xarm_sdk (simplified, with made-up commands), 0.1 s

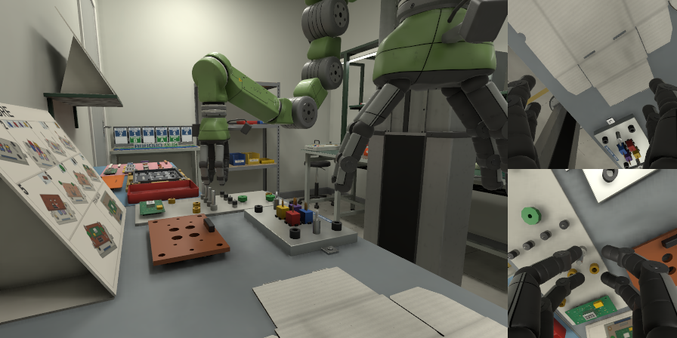R 485 -78 97, 0 -1 -100, 45 89 -1, 22, tips 19 -19 146, 18 19 147, -18 18 147, -18 -18 146. L 404 398 174, 0 0 -100, 83 -56 0, 126, tips 18 74 147, 18 -74 147, -18 -74 147, -18 74 147. Base. Camera 661 585 228, -38 -91 -16, -92 39 -1
right.set_servo_cartesian([485.1, -78.2, 97.1, -179.4, 0.1, 153.1])
right.set_gripper_position(146)
right.move_thumb(18.5, -19.0, 146.4)
right.move_index(18.4, 18.7, 146.8)
right.move_middle(-18.4, 18.0, 146.6)
right.move_ring(-18.4, -17.9, 146.3)
left.set_servo_cartesian([403.9, 398.0, 173.7, 179.8, 0.0, 56.1])
left.set_gripper_position(850)
left.move_thumb(18.4, 74.0, 146.6)
left.move_index(18.4, -74.1, 146.5)
left.move_middle(-18.4, -74.1, 146.5)
left.move_ring(-18.4, 74.1, 146.5)
base.move(0.0, 0.0, 0.0)

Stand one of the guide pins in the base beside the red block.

right.set_servo_cartesian([498.7, -104.5, 87.9, -180.0, 0.2, 150.3])
right.set_gripper_position(144)
right.move_thumb(18.5, -18.8, 146.1)
right.move_index(18.4, 18.6, 146.2)
right.move_middle(-18.4, 18.1, 146.1)
right.move_ring(-18.4, -18.3, 146.4)
left.set_servo_cartesian([403.9, 397.9, 173.7, 179.8, 0.0, 56.1])
